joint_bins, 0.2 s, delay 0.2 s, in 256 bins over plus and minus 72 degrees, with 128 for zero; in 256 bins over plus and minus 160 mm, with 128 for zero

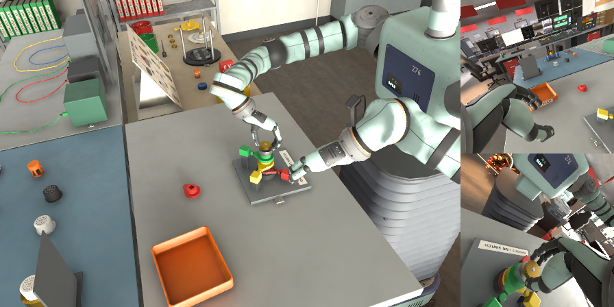R joints 80 31 -55 71 154 -122 -45, 475 -40 126, -1 1 -100, -80 60 1, 29, tips 8 19 104, 22 59 105, 4 61 105. L joints 62 84 -37 128 94 -76 105, 477 207 241, 8 -46 -88, -98 -18 0, 42, tips 13 -12 104, 20 -66 105, 5 -66 105. Torso joints 252. Base. Camera 736 682 754, -16 -74 -65, -96 27 -7

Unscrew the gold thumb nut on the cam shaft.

121 138 130 150 97 158 166 104 128 127 128 128 129 128 128 127 128 128 128 128 128 128 128 128 133 128 128 128 128 128 128 128 128 128 127 128 128 128
